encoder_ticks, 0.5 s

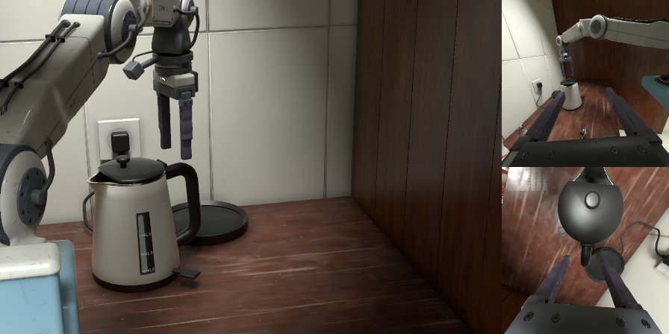R joints 27 63 38 0 79 41, 815 -456 223, -1 1 -100, 93 37 0, 61. L joints 15 32 144 86 86 5, 577 14 327, 19 -98 -7, -98 -19 2, 80. Torso joints 804. Camera -587 -282 705, 92 -20 -35, -22 -98 -1
2354,2767,2484,2050,2948,2515,61,2220,2414,3690,3025,3029,2099,80,804

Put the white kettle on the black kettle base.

2354,2784,2528,2051,2889,2516,61,2219,2414,3690,3025,3029,2099,80,803
